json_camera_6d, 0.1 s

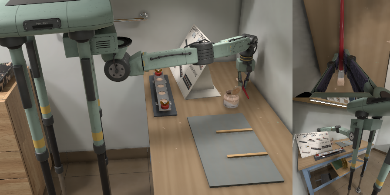R 517 -66 1691, 4 87 49, -100 2 4, 12. Base. Camera 809, -4 -87 -49
{"arm": {"position": [0.517, -0.066, 1.691], "rotation": [-0.020, 0.493, -0.870, -0.999, 0.023, 0.036], "gripper": 0.012}, "base": [0.000, 0.000, 0.000]}

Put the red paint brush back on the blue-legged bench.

{"arm": {"position": [0.517, -0.065, 1.692], "rotation": [-0.019, 0.493, -0.870, -0.999, 0.022, 0.034], "gripper": 0.000}, "base": [0.000, 0.000, 0.000]}
